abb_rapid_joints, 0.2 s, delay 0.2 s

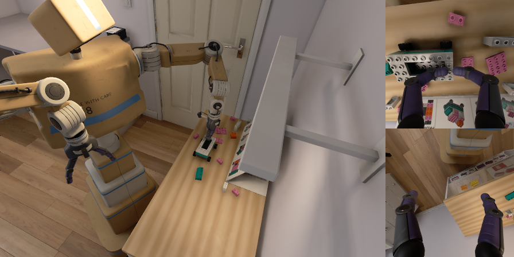R joints 126 15 -100 124 -70 27 111, 283 -122 1043, 0 0 -100, 0 100 0, 126, tips 0 -74 146, 0 74 147. L joints 97 74 -119 111 -66 -6 60, 291 453 840, 0 -2 -100, -43 90 -2, 7, tips 0 13 130, 0 -10 130. Torso joints 515. Base. Camera 811 -146 1660, -53 48 -70, 63 77 5
T_ROB_R: MoveAbsJ [125.9,15.0,-100.0,124.0,-69.9,27.4,110.9], vmax, fine, tool0;
T_ROB_R: g_MoveTo 126.1;
T_ROB_R: Set_thumb [0.0,-74.4,146.1];
T_ROB_R: Set_index [0.0,73.6,146.7];
T_ROB_L: MoveAbsJ [96.9,73.9,-119.0,110.6,-66.5,-5.6,60.4], vmax, fine, tool0;
T_ROB_L: g_MoveTo 7.0;
T_ROB_L: Set_thumb [0.0,13.3,130.2];
T_ROB_L: Set_index [0.0,-10.3,129.8];
Set_torso [515.1];
Set_base [0.0,0.0,0.0];

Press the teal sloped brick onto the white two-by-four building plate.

T_ROB_L: MoveAbsJ [99.4,68.1,-115.5,112.4,-71.6,-3.1,70.6], vmax, fine, tool0;
T_ROB_L: g_MoveTo 7.1;
T_ROB_L: Set_thumb [0.0,12.4,130.2];
T_ROB_L: Set_index [0.0,-11.5,130.8];
